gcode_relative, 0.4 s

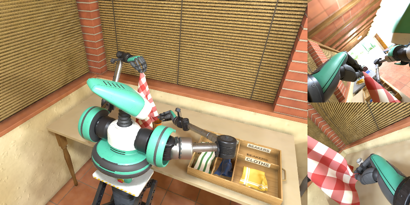R 430 -10 1051, -18 93 -31, 98 20 1, 0, tips 13 38 125, 21 49 125, 4 50 126, -13 47 122, -28 49 109. L 414 106 1372, -26 -73 -64, 22 60 -77, 0, tips 12 -37 125, 21 -48 125, 4 -48 125, -13 -47 121, -28 -49 110. Base. Camera -645 -499 1915, 76 37 -54, 44 -90 -1

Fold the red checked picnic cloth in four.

T1 G91 G1 X6.9 Y-20.9 Z11.6 A-3.6 B-0.3 C6.6 S0.1
T2 G91 G1 X9.1 Y9.1 Z-2.2 A1.2 B0.0 C2.3 S0.0
